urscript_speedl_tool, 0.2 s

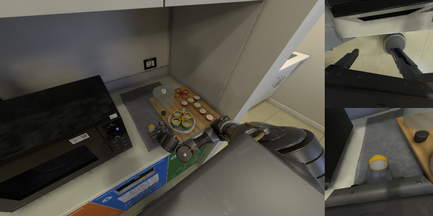R -65 646 431, -49 48 73, 83 0 56, 51. L -439 265 0, 0 100 0, 98 0 21, 110. Base. Head -32 46. Camera 1578, 0 72 69, 100 0 0

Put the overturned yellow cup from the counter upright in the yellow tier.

speedl(in_tool([0.004, 0.000, -0.002, 0.00, 0.00, 0.00]), a=5) # right
rq_move(151) # right
speedl(in_tool([0.000, 0.000, 0.000, 0.00, 0.00, 0.00]), a=5) # left
rq_move(0) # left
set_base([0.000, 0.000, 0.00])
set_head([0.00, 0.00])
